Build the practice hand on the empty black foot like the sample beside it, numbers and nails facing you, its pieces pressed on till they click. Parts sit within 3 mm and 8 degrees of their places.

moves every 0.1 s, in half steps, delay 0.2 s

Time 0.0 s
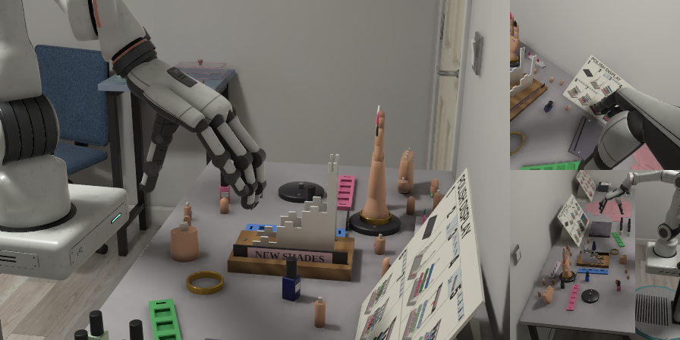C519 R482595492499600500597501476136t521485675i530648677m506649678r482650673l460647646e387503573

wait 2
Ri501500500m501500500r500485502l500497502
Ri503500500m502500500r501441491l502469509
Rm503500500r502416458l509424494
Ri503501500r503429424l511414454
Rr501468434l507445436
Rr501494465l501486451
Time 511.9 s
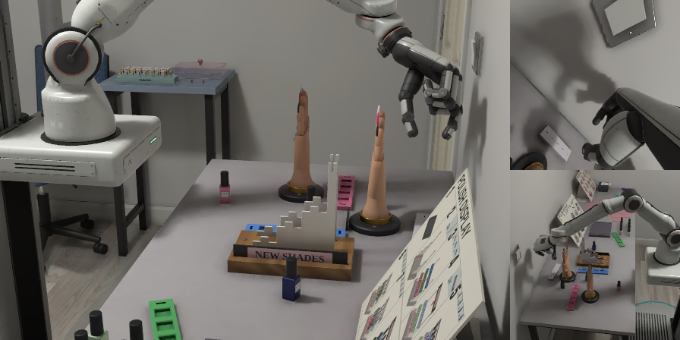C519 R593599608488587452597500476028t521532676i521601678m509562606r486557594l469556584e470504627

R427430524514498497500
R417444526516498497500
R409458526518498497500
R405470527520498499500
R399480527520498499500
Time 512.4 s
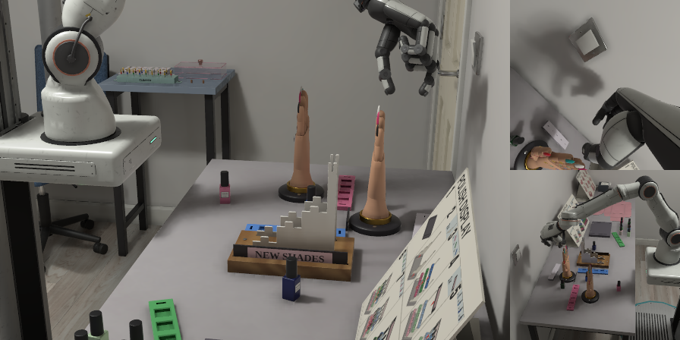C519 R574582615493593463598499478028t521532676i521601678m509562606r486557594l469556584e448488624

R397488525520498497500
R399498523522498499500
R397504521522498499500
R399510517520498499500
R395516517520498499500
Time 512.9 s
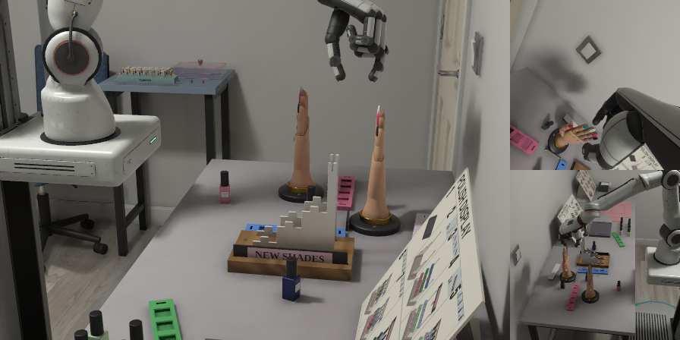C519 R551579622497598478598499480028t521532676i521601678m509562606r486557594l469556584e421478619

R401520515522498499500
R404524513520496499500
R418526508516498501500
R440528505512498501500
R468524502508500502500
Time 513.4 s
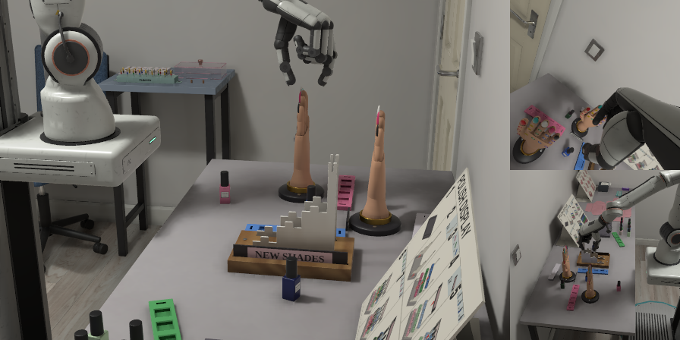C519 R523584627501600496599499483028t521532676i521601678m509562606r486557594l469556584e396478615

R488514501
R498506500502500502500
hold
hold
R500498502i500499500
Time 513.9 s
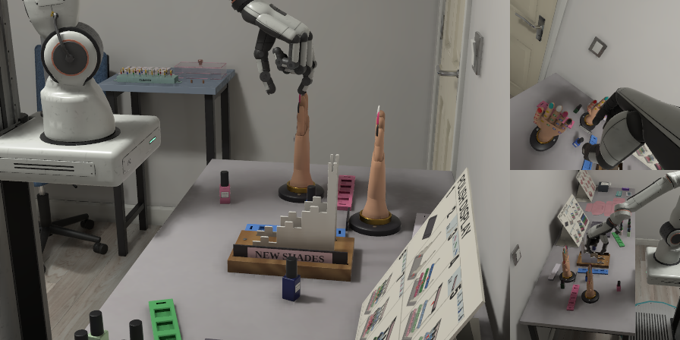C519 R519588628500600500599500483028t521532676i521601678m509562606r486557594l469556584e393478615

R505486514t500506500i500493500
R512474531t500511500i500487500
R525470555t500511500i500487500
R532476573t500510500i500493500
R536488582t500503500i500495500
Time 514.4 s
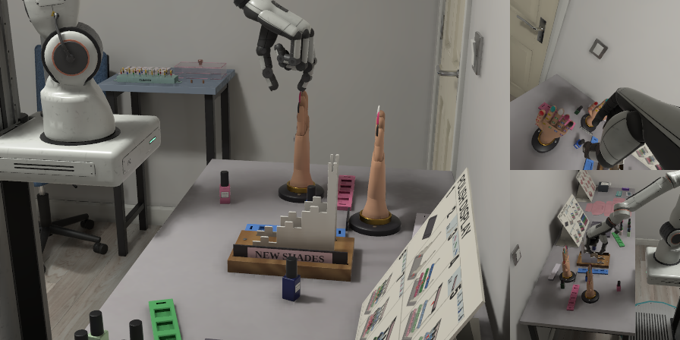C519 R522584635500600500599500483013t521542677i521590679m509562606r486557594l469556584e395478614

R538500586t500503500i500498500
R538518586i501495499m500500499
R536532578t501508498i502490497m500500496r500500497l501500498
R529550565t500501500i500500499m500499500r500499500l501500500
R520562549i499504501
